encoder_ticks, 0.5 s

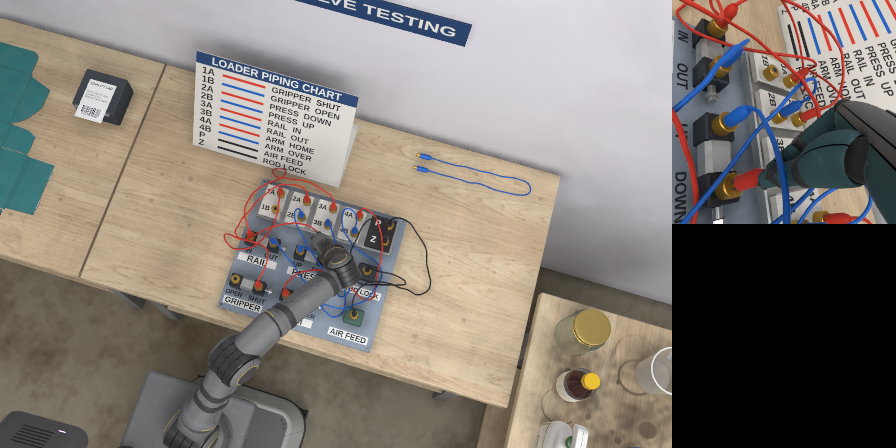R joints 17 37 -15 69 48 67 -93, 574 -150 100, 7 -6 -100, 70 72 0, 0, tips 15 35 106, 14 46 106, 6 37 56. Torso joints 494. Base. Camera 107 -299 1957, 28 7 -96, 30 -95 2
2246,2471,1874,2834,2598,2806,989,0,15,35,106,14,46,106,6,37,56,494,0,0,2048

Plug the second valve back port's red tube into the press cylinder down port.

2250,2476,1877,2846,2602,2797,977,0,14,46,103,16,36,103,6,37,56,494,0,0,2048
